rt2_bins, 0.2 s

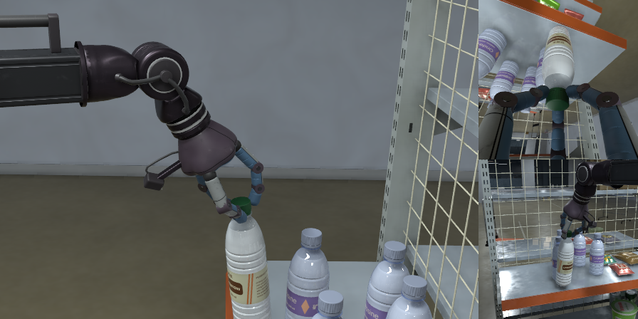R 759 251 1001, 48 16 -86, 12 96 24, 26, tips 0 -22 146, 19 10 146, -17 10 146. Camera 726 -594 1380, 3 94 -34, 100 -2 3

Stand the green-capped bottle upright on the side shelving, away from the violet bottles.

0 135 160 128 128 129 138 235 128 128 128 128 128 128 128 128 128
